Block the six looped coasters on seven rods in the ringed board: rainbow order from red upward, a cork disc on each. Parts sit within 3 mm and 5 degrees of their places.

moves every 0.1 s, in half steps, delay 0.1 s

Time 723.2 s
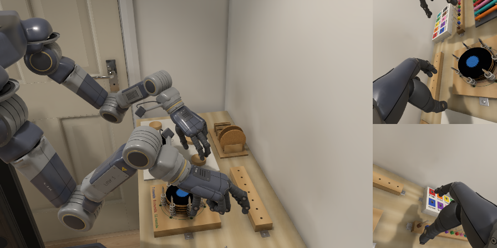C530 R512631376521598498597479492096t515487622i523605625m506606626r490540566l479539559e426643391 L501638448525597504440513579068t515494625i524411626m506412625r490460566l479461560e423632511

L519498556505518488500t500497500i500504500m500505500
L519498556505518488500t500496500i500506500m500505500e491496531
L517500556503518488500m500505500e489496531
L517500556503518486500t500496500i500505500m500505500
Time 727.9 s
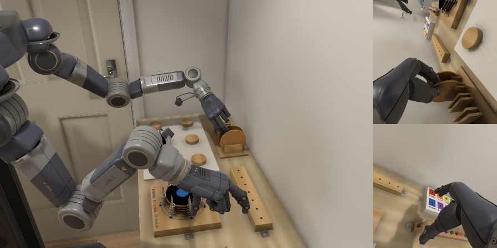C530 R512631376521598498597479492096t515487622i523605625m506606626r490540566l479539559e426643391 L529652498559581491496514599001t515461624i524445625m507445625r491460561l480461555e426623525

L498480500
L498460500r500499498l500499498
L494446499e505484514
R496498504 L486436497e502484518
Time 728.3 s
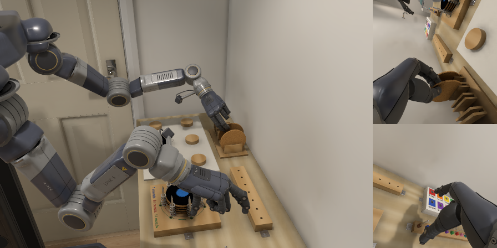C530 R512631376521598498597479492096t515487622i523605625m506606626r490540566l479539559e426643391 L529646498559581491496514599001t515461624i524445625m506445625r491460558l479460552e427622527

R494494520504496502500 L468432495r499499499l500499499
R493490540508492505500 L451434492498500500500
R490484565513488507500 L441444489496500500500
R489480585517486508500 L439454487492500501500r500499499l500499499
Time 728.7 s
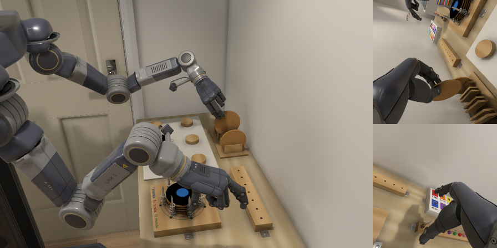C530 R511629382519598503598481495096t515487622i523605625m506606626r490540566l479539559e428642393 L521632496559580490496515599001t515461624i524445625m506445625r490459557l478459551e422623530

R486480595519484508500 L451472490482500502500
R485480599521482510500 L466488493470500501500
R487480599521482510500 L471496491466502503500
R488478597521482510500 L471498491466502503500
